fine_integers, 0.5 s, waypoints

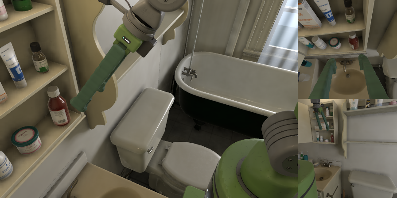R 578 124 1419, 53 15 -83, 12 -99 -11, 74. Camera 280 465 1779, 28 -70 -66, -92 -40 4
57802,12422,141900,-28799,-1217,-8512,7361

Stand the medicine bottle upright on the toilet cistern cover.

64346,10875,137469,-25832,-609,-17354,4861
